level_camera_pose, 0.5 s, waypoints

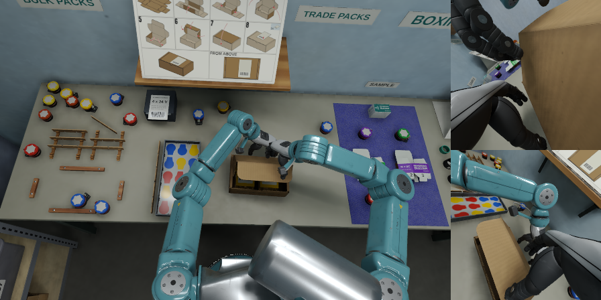R 215 904 344, 1 96 -26, -38 25 89, 80, tips 15 0 125, 21 94 125, 4 95 125. L 198 1034 442, 1 100 -8, -100 1 0, 79, tips 15 0 124, 21 -93 125, 4 -94 125. Base. Camera 1095, 5 92 40, 100 -5 0
R554726336501596474462525589080t500500500i500500500m500500500 L549759360501600492400501500079t500500500i500500500m500500500 B500500500

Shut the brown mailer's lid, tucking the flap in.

R552735333492600500447496585080 L549759358501600492400501500079m500499500
